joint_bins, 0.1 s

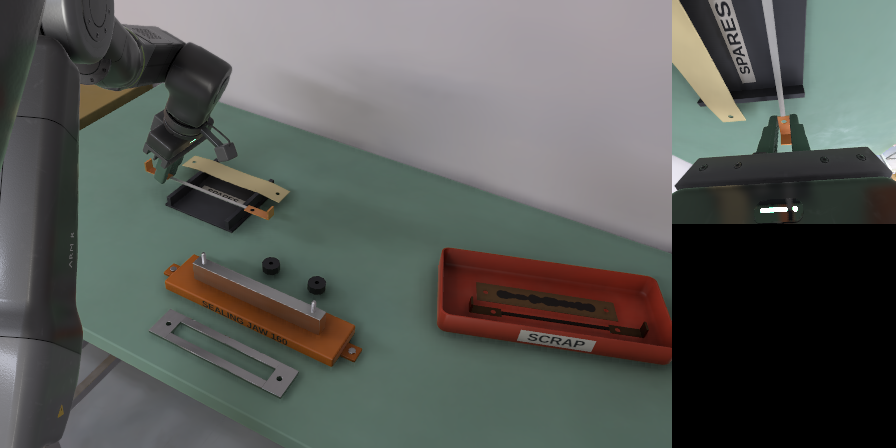R joints 30 50 63 27 58 -77, 626 -302 47, 35 24 -91, -55 83 0, 15. Torso joints 373. Camera -251 -117 666, 66 -40 -64, -48 -88 6

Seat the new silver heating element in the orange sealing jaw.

129 121 129 127 134 130 0 128
